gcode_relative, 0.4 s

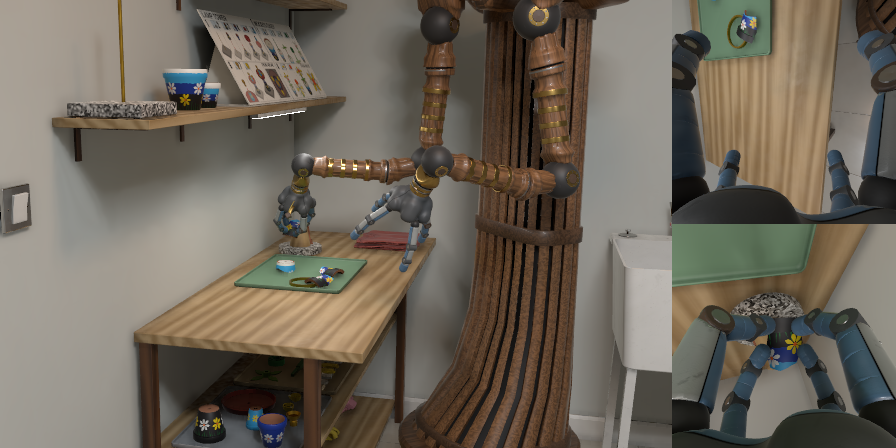R 469 -569 910, -7 -53 -85, 14 -85 52, 41, tips 0 -27 177, 25 0 176, 5 33 179, -33 -5 178. L 476 145 1012, 14 -60 -79, -99 -5 -13, 195, tips 0 110 179, 110 0 179, 0 -110 179, -110 0 179. Base. Camera 1568 2061 1459, -43 -88 -18, -90 43 1

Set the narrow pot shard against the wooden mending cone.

T1 G91 G1 X8.8 Y-18.6 Z-3.6 A-2.8 B12.9 C-13.8 S26.1
T2 G91 G1 X0.1 Y0.3 Z-0.1
